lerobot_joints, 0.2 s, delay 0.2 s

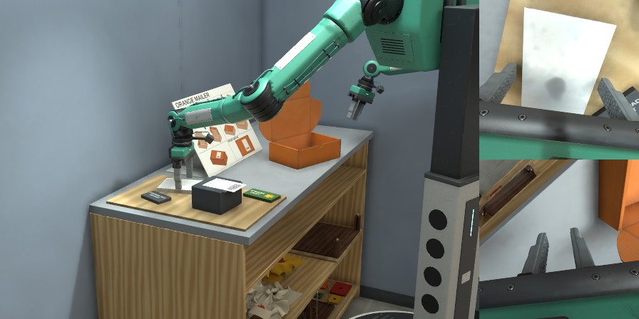R joints 29 50 -52 97 66 -62 34, 542 -272 131, 15 34 -93, -1 94 35, 30. L joints 22 44 -25 61 50 -75 33, 547 565 40, -1 0 -100, -61 79 1, 110. Torso joints 929. Base. Camera -1119 1672 730, 74 -60 -30, -63 -78 0
{"right_j1.pos": 28.5, "right_j2.pos": 50.4, "right_j3.pos": -52.0, "right_j4.pos": 97.0, "right_j5.pos": 65.7, "right_j6.pos": -61.5, "right_j7.pos": 34.0, "right_grip.pos": 28, "left_j1.pos": 21.8, "left_j2.pos": 44.0, "left_j3.pos": -25.0, "left_j4.pos": 60.7, "left_j5.pos": 50.5, "left_j6.pos": -74.9, "left_j7.pos": 33.4, "left_grip.pos": 100, "t1.pos": 928.8, "forward.pos": 0.0, "left.pos": 0.0, "turn_left.pos": 0.0}

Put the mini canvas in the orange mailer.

{"right_j1.pos": 28.5, "right_j2.pos": 50.4, "right_j3.pos": -52.0, "right_j4.pos": 97.0, "right_j5.pos": 65.7, "right_j6.pos": -61.5, "right_j7.pos": 34.0, "right_grip.pos": 28, "left_j1.pos": 22.0, "left_j2.pos": 42.8, "left_j3.pos": -25.3, "left_j4.pos": 58.1, "left_j5.pos": 49.8, "left_j6.pos": -72.9, "left_j7.pos": 32.4, "left_grip.pos": 100, "t1.pos": 928.8, "forward.pos": 0.0, "left.pos": -0.1, "turn_left.pos": 0.0}
